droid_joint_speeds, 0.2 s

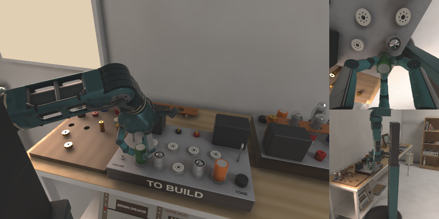R joints 82 -18 116 30 -71 129, 164 -232 109, 1 -2 -100, -82 57 -2, 27, tips 0 -22 151, 19 11 151, -19 11 151. Torso joints 836. Base. Camera -251 -203 497, 83 -19 -52, -21 -98 2

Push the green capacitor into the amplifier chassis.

[0.02, -0.01, 0.11, -0.01, -0.09, 0.03, 0.91, 0.000, -0.103, 0.047, 0.122, 0.073, 0.075, -0.124, 0.075, 0.077, 0.000, 0.000, 0.000, 0.00]
